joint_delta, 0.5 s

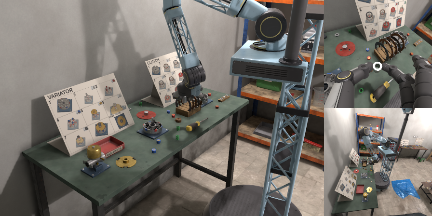R joints -10 63 30 140 79 -76 98, 437 64 162, 39 -62 -68, -79 -60 10, 18, tips 0 -24 175, 30 100 174, 0 18 178, -30 95 176. Torso joints 738. Camera -129 1570 832, 38 -82 -42, -91 -42 0

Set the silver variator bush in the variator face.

R439500488452351503365485t500510497i500498501m500484493r500500500 T501
